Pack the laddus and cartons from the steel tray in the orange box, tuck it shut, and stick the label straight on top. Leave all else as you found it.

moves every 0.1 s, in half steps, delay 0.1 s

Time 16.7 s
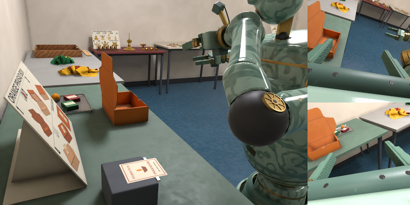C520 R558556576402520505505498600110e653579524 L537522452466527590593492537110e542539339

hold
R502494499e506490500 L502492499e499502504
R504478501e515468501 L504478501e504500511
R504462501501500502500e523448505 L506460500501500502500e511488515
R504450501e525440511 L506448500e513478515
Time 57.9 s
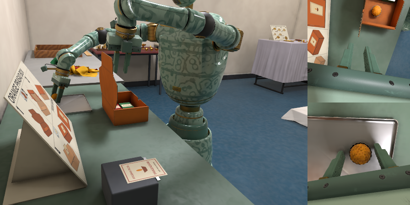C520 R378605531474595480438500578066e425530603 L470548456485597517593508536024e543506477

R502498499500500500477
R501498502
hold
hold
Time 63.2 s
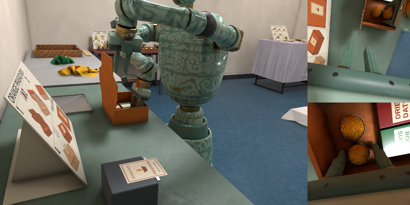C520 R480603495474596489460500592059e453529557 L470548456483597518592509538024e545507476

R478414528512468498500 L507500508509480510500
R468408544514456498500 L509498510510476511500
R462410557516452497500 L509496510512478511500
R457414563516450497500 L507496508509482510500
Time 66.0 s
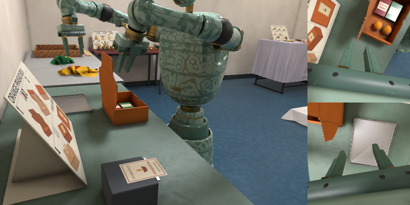C520 R412545522515597484429500430059e432498596 L472548458469592524581513558024e558511465

B502544462
B503552455
B503559450
B504564445
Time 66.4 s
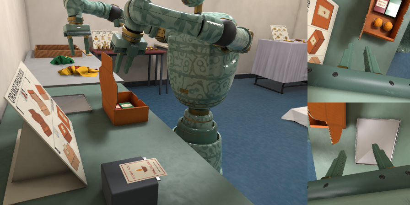C520 R417545525513598482422499438059e445498597 L470548456471592527586513549024e556511453

B505567442
B505568442
B504568442
B504566443
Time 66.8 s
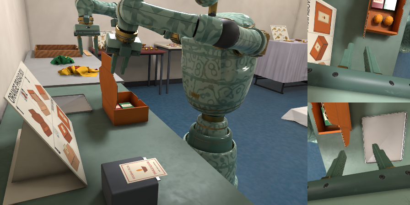C520 R426545529510598480412499452059e466498596 L467548452476592531593513534024e552511436

B504562446
B504557452
B503550458
B502541464
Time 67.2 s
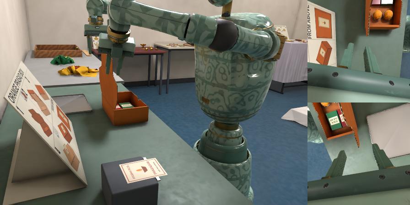C520 R436544531507598479406499466059e485498592 L464548449481592535597513519024e545511420

B501531473
B500522482
B500511491
hold
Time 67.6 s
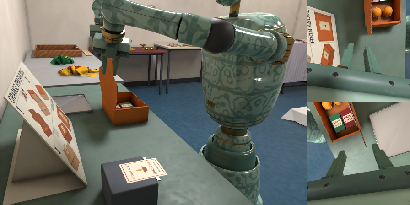C520 R441544532505598479403499474059e495498588 L462548448484592536599513511024e540511412

hold
hold
R502498499
hold
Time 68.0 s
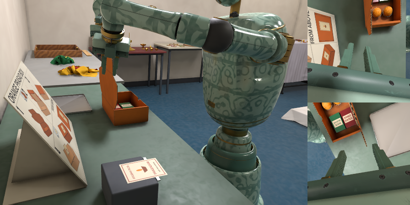C520 R441545532505598479403500475059e495498588 L462548448484592536599513510024e540511411

hold
R496510499503496501465 L509516508505492496500
R490524495505490503500 L520538516510482492500
R484538490509486501500 L529562524516472491500
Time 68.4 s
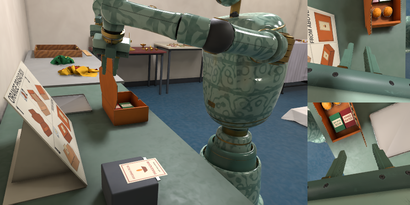C520 R440545532505598479404499473045e495499587 L462549448485592537599512512024e540512411

R482544489509482503500 L533572531520466489500
R485540492509484503500 L523564530518468490500
R491528497505488503500 L511544526513476494500
R496514499503494501500 L504522518508488497500
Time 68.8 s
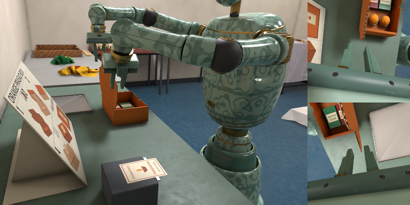C520 R437554530506599486407500463024e493502580 L468563454482588544594502535024e545524404

hold
L501498502501500502500
hold
hold
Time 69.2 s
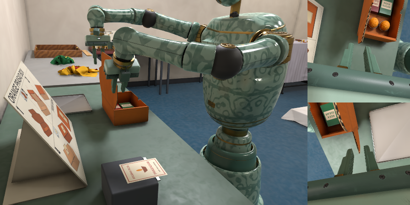C520 R436556530506599487408500460024e492503579 L468566456480587546592500540024e545527403

L502500499
hold
hold
L504498499
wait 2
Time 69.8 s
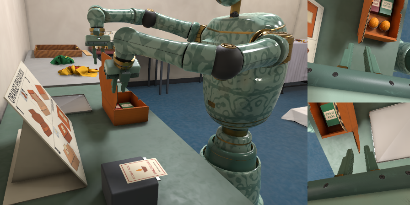C520 R436556530505599487408500460024e492503579 L468566456480587546592500540024e546527403

hold
R501514497 L496512508
R505530496 L495528516
R507542496 L493538523
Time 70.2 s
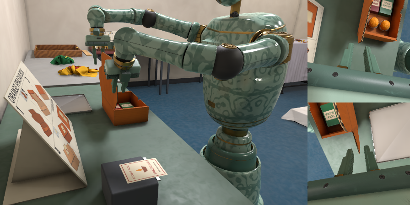C520 R436558530506599487408500460024e492505579 L468568457480587546592500540024e545529404

R505542496 L492540526
R505538496 L493536523
R505532496 L496530518
R503518497 L497516509
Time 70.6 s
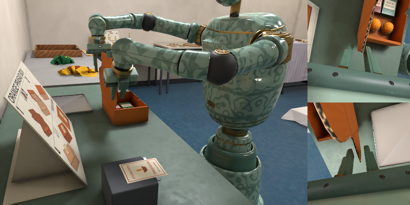C520 R437566529506599487408500460024e491508580 L466575461480587546592500540024e543532407

hold
R502498499
hold
hold
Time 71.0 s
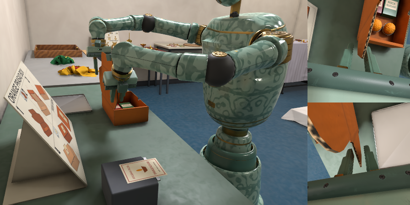C520 R437568528505599487408500460024e491509580 L465577462480587546592500540024e543533408

hold
L503498501
hold
L501498502
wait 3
R502498499500500500476 L502498499500500500476
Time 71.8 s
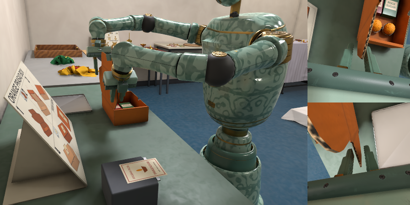C520 R437568528505599487408500460024e491509580 L465577463480587546592500540024e543533408

hold
hold
hold
R503498501500504500500 L503498503500494500500
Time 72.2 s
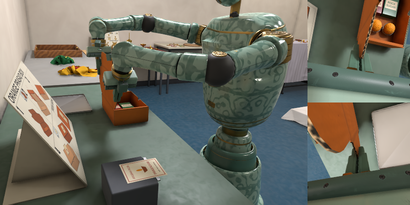C520 R437568528505599487408500461002e491509580 L465577462480587546592500540002e543533408

R505498503500514500500 L506498504500486500500
R509498503500524500500 L510498505500476500500
R511498503500532500500 L513498508500468500500
R513498502500536500500 L514498510500464500500
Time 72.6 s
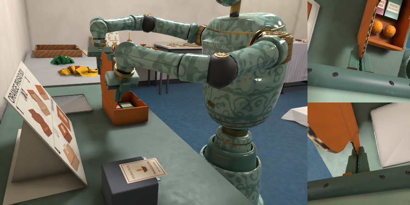C520 R438568529504599487405500469002e492509582 L466577463476587544587500549002e544534406

R515498501500536500500 L514498510500464500500
R515500501500538500500 L512498511500464500500
R515500499500538500500 L510498511500462500500
R515500499500538500500 L511498513500462500500
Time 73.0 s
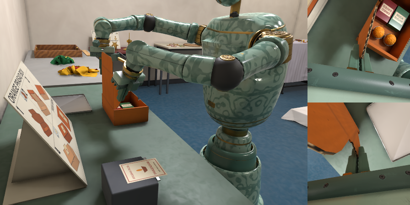C520 R440568529500599486400500495002e493509587 L469577465465586536572501570002e547535403

R514500498500536500500 L511498513501464497500
R514500498500538500500 L509498514501464497500
R513498496500538500500 L507498515500462500500
R513500496500538500500 L508498516500462500500
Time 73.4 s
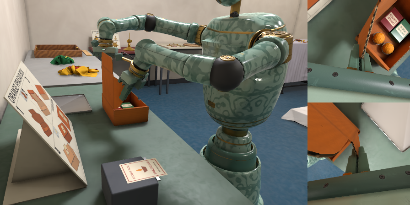C520 R443568529497599487403500523002e493508590 L471577467456586525550500587002e547535403

R513500496500536500500 L508498516499464498500
R511500496500536500500 L506498517499464498500
R511500494500536500500 L503498516499464498500
R510498492500538500500 L503500516500464500500
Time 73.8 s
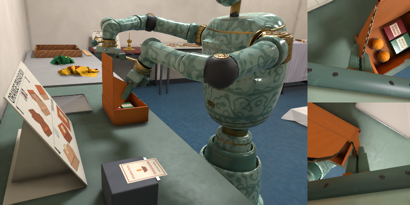C520 R445568528494599488412500548002e494508592 L472577470451586512524500597002e544534406

R512498492500538500500 L503500516500464500500e476482529
R512500492499536503500 L501498516500464500500e473470532
R512500492499536503500 L501500516500464500500e472464537
R511500490499536503500 L501500516501464502500e473464540
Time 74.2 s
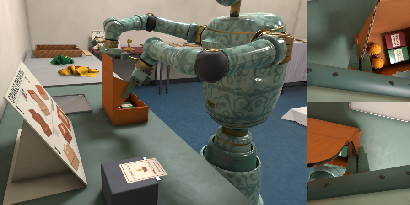C520 R447568527490599490429500570002e494508592 L472577473449586498497500600002e539531412

R511500490497536505500 L501500516499464503500e476466542
R514502491494536508500 L501502516498464507500e475468546
R516504492493534511500 L501504516497466509500e477470545
R520506496492530515500 L505506515496468514500e480472547
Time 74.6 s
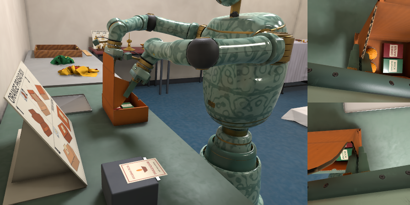C520 R449569525484598491450500587002e494508593 L472578476448584484470500596002e533523421

R520508498489526518500 L507508515494472519500e482472548
R523512501485520524500 L509512514492480526500e485472549
R527516504484512528500 L510514511489488529500e487470549
R528518508485504530500 L514516510487496532500e488452561
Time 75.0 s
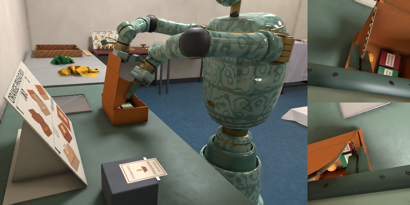C520 R453570525469594488469502595002e496511599 L473580479441575470452498588002e530518431

R526520508487496532500 L515518506483504531500e490436579
R524518509490490528500 L511516503482508527500e495436588
R519514506494490521500 L508512499484508520500e500452582
R511508503496492512500 L506506498487506513500e502472556
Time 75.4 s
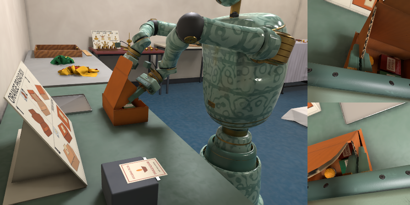C520 R457574527447582479468503595002e500515608 L475583480426557464453495588002e528507445

R506504500499494504500
hold
hold
R502498499500500500500
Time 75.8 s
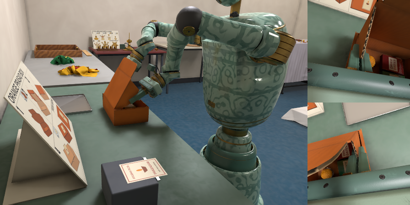C520 R458575528442578477465502594002e501517610 L476584480422551464456497590002e528503451

hold
hold
hold
R502498499500500500500
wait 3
R500500500500500500540
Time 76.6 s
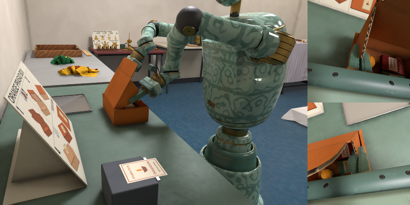C520 R459575528442578477466502594002e501517610 L476584480422551464456496590002e528503451

R502500499500498500540
R504500499499496498540
R502500499499496498511
R500500500
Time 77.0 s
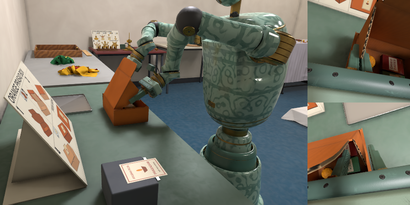C520 R459575527443579476465503593042e501517611 L476584480422551464456497590002e528504451

hold
R503500501
R515496508
R534490514
R552484518499500496500
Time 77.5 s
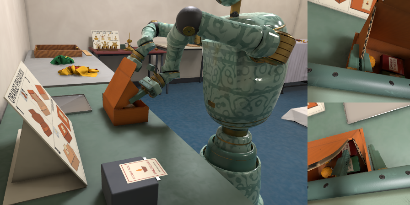C520 R460575528443579476464503593043e501517611 L476584480422551464456497590002e528504451

R564482521496498493500
R558482515487492485500
R539484502474486473500
R523482488465482463500
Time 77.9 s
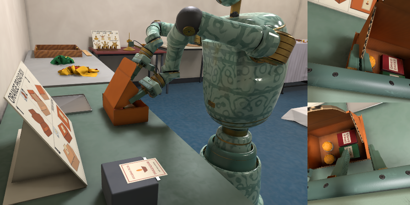C520 R471572532448580471462508592043e507517619 L476584480422551464456497590002e528504451

R518476479455480460500
R517468473449482460500
R511462471445486461500
R508456468444490464500
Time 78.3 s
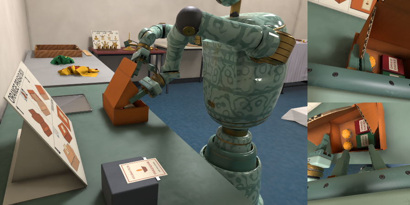C520 R476568528476578442457545579043e514521628 L476584480422551464456497590002e528504451

R508454468442494464500
R511452469440500465500
R511450471442504464500
R508448472444510464500
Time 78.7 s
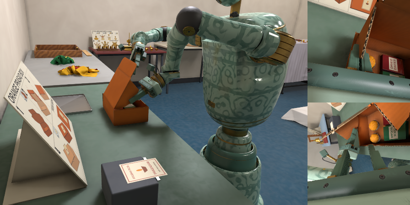C520 R479559522497552415471581551043e518526631 L476584480422551464456497590002e528503451

R502448474446516463500
R497448478451528461500e512526504
R493450479460538461500e513518506
R487452481468544460500e510512505
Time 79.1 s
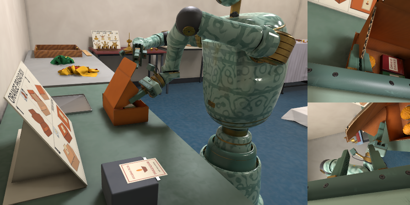C520 R480548516496518402499598518043e520532632 L476584480422551464456497590002e528504451

R483452480475546458500
R475452483481548456500
R467454482489546453500e470464480 L501500497499500503500
R460470482503540453500
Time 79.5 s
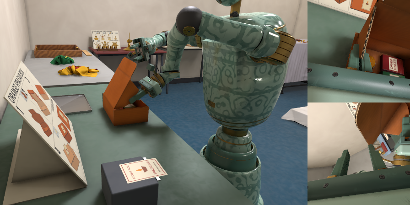C520 R476538512468505406531595494043e520531632 L476584480422551464456497590002e528503451

R456494481519530456500
R455508483532524458500
R458518487542518456500
R464526493551512456500
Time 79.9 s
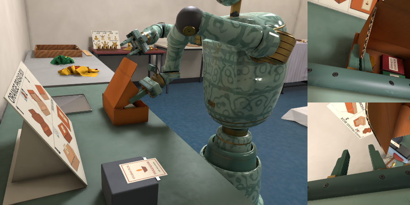C520 R466535508451532419561579494043e509511621 L476584480422551464457497590002e528503451

R471528501553506455500
R478528505550500454500
R490526501547494451500
R502524499543488450500
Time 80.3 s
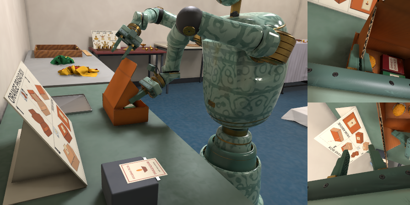C520 R460541507466572439583554517043e503495606 L476584480422551464457497590002e528503451

R511520501537486452500
R518520504527486461500
R530522509517490475500
R536526513509496489500
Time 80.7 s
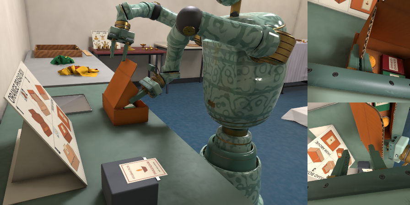C520 R461546507493590456591523534043e499493595 L476584480422551464457497590002e528503451

R537534515
R534544514
R529554511498500501500
R520558508497500505500 L500498500
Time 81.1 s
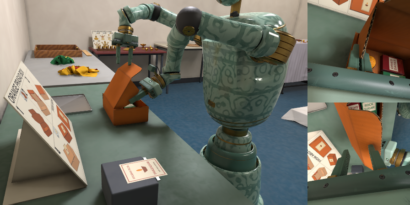C520 R468552510498591459592518536042e500495598 L476584480421549464457497590002e528504452

R512556504496500512500
R502554499494500515500e500516513
R487546494493500517500e495518504
R480542492496500512500e495522497
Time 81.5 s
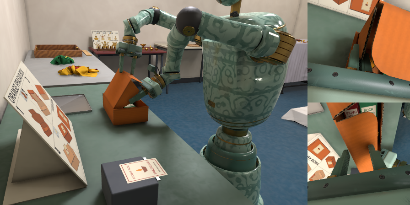C520 R469562511491589456590526535043e500499601 L476585480421549464457497590002e528504452

R484536495498500507500e492518494
hold
hold
R504508499
